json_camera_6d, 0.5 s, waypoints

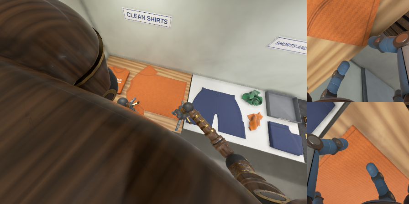R 259 136 1027, 0 34 94, -96 -27 10, 59, tips 0 -39 179, 146 0 157, 0 39 179, -146 0 157. L -232 100 1039, 0 33 94, 96 27 -9, 60, tips 0 40 179, 146 0 157, 0 -39 179, -146 0 157. Base. Head 38 70. Camera 1937, 0 -34 -94
{"right": {"position": [0.259, 0.136, 1.027], "rotation": [-0.286, 0.902, -0.323, -0.958, -0.268, 0.100], "gripper": 0.059, "thumb": [0.000, -0.039, 0.179], "index": [0.146, 0.000, 0.157], "middle": [0.000, 0.039, 0.179], "ring": [-0.146, 0.000, 0.157]}, "left": {"position": [-0.232, 0.100, 1.039], "rotation": [0.283, -0.904, 0.321, 0.959, 0.268, -0.092], "gripper": 0.060, "thumb": [0.000, 0.040, 0.179], "index": [0.146, 0.000, 0.157], "middle": [0.000, -0.039, 0.179], "ring": [-0.146, 0.000, 0.157]}, "base": [0.000, 0.000, 0.000], "head": [0.655, 1.227]}

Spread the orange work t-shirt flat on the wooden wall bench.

{"right": {"position": [0.258, 0.141, 1.031], "rotation": [-0.280, 0.904, -0.324, -0.960, -0.262, 0.098], "gripper": 0.060, "thumb": [0.000, -0.039, 0.179], "index": [0.146, 0.000, 0.157], "middle": [0.000, 0.040, 0.179], "ring": [-0.146, 0.000, 0.157]}, "left": {"position": [-0.233, 0.105, 1.043], "rotation": [0.278, -0.905, 0.324, 0.961, 0.263, -0.091], "gripper": 0.060, "thumb": [0.000, 0.040, 0.179], "index": [0.146, 0.000, 0.157], "middle": [0.000, -0.039, 0.179], "ring": [-0.146, 0.000, 0.157]}, "base": [0.000, 0.000, 0.000], "head": [0.655, 1.227]}
